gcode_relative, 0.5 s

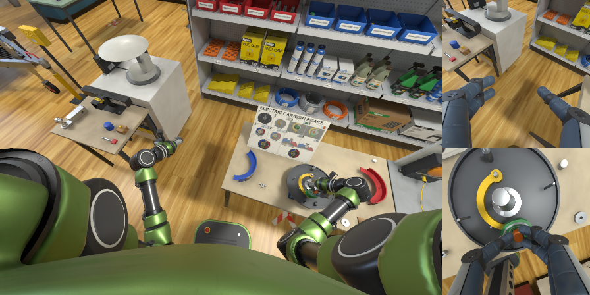R 381 -464 937, 7 -13 -99, -46 -89 8, 8, tips 0 -12 144, 12 12 146, -12 13 146. L 497 320 1106, 72 26 -64, 34 -94 0, 69, tips 0 44 145, 12 -43 146, -12 -42 146. Base. Camera 98 8 1791, 49 6 -87, 12 -99 0

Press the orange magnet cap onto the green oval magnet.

T1 G91 G1 X0.0 Y-0.3 Z-15.3 A0.0 B0.0 C0.0 S0.0
T2 G91 G1 X0.0 Y0.0 Z0.0 A0.0 B0.0 C0.0 S69.5
